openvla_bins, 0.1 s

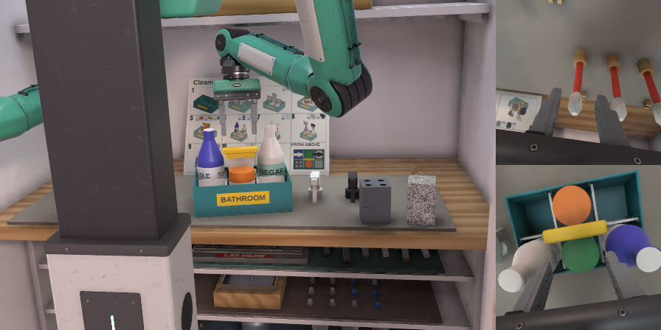R -21 -84 1396, 5 100 6, -100 6 -3, 62. L -314 -50 1474, 14 75 65, -98 -1 22, 40. Base. Camera 1287, -5 -96 -28

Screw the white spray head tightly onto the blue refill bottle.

128 122 127 129 130 128 143 128 128 128 128 128 128 92 128 128 128
